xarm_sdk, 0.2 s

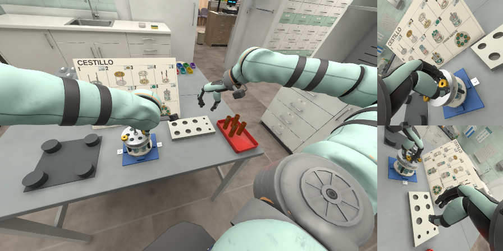R 397 -371 202, 0 0 -100, 94 34 0, 28, tips 13 19 104, 20 60 105, 5 59 105. L 468 -149 126, 0 0 -100, -100 10 0, 15, tips 13 -26 104, 20 -54 105, 5 -54 105. Base. Camera 139 -55 498, 52 -47 -71, -60 -80 9
right.set_servo_cartesian([396.8, -371.2, 202.2, 179.8, 0.3, 110.2])
right.set_gripper_position(296)
right.move_thumb(12.7, 18.9, 104.3)
right.move_index(20.3, 59.6, 105.1)
right.move_middle(5.2, 59.4, 104.9)
left.set_servo_cartesian([467.6, -148.5, 126.2, 180.0, 0.1, -95.6])
left.set_gripper_position(159)
left.move_thumb(13.1, -25.8, 104.4)
left.move_index(19.6, -53.5, 104.8)
left.move_middle(5.4, -53.6, 104.7)
base.move(0.0, 0.0, 0.0)

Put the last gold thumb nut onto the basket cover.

right.set_servo_cartesian([396.7, -371.3, 202.1, 179.9, 0.3, 110.2])
right.move_thumb(12.8, 19.1, 104.3)
right.move_index(20.3, 59.7, 105.1)
left.set_servo_cartesian([467.2, -148.4, 125.0, 180.0, 0.1, -95.7])
left.set_gripper_position(3)
left.move_thumb(13.9, -35.3, 101.7)
left.move_index(18.9, -48.4, 103.6)
left.move_middle(5.3, -49.7, 103.5)
